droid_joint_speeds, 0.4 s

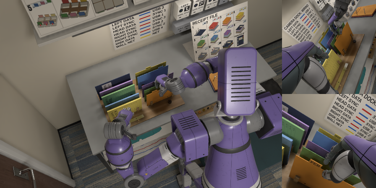R joints 119 -4 -94 101 -131 87 -79, 447 187 177, 4 9 -99, 99 12 5, 13, tips 15 33 124, 24 61 126, 6 61 125, -10 41 66. L joints 4 56 83 126 107 -115 -14, 241 420 301, 0 0 -100, -86 51 0, 96, tips 15 12 123, 21 -106 124, 4 -106 125, -13 -107 122. Torso joints 405. Base. Camera -196 443 1432, 45 -10 -89, -29 -96 -4

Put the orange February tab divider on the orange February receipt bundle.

[-0.11, 0.00, 0.02, -0.01, -0.11, 0.03, -0.03, 0.91, -0.001, 0.007, -0.001, 0.000, -0.008, -0.001, 0.000, -0.005, 0.000, 0.000, 0.000, 0.000, 0.00, 0.01, 0.00, 0.00, 0.00, 0.00, 0.00, 0.00, 0.000, 0.000, 0.000, 0.000, 0.000, 0.000, 0.000, 0.000, 0.000, 0.000, 0.000, 0.000, -0.001, 0.000, 0.000, 0.000]
